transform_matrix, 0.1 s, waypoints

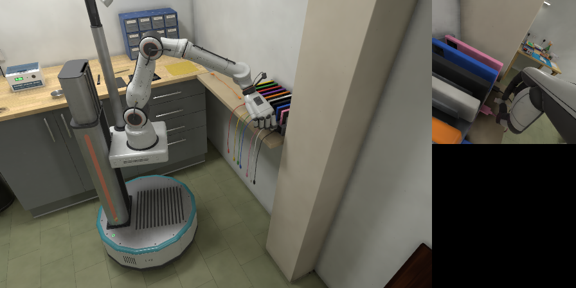R 678 -183 927, 20 5 -98, 29 -96 1, 1, tips 25 50 155, 26 81 157, 9 64 89, -14 61 79, -31 60 72. Base. Camera 241 -1273 1728, 13 78 -61, 98 -18 -1
matrix: 0.935 0.293 0.199 0.678 0.290 -0.956 0.046 -0.183 0.203 0.014 -0.979 0.927; gripper: 0.001; thumb: 0.025 0.050 0.155; index: 0.026 0.081 0.157; middle: 0.009 0.064 0.089; ring: -0.014 0.061 0.079; little: -0.031 0.060 0.072
base: 0.000 0.000 0.000

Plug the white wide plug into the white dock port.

matrix: 0.932 0.305 0.194 0.679 0.303 -0.952 0.044 -0.182 0.198 0.017 -0.980 0.923; gripper: 0.000; thumb: 0.025 0.059 0.152; index: 0.028 0.072 0.153; ring: -0.014 0.061 0.080; little: -0.030 0.060 0.072
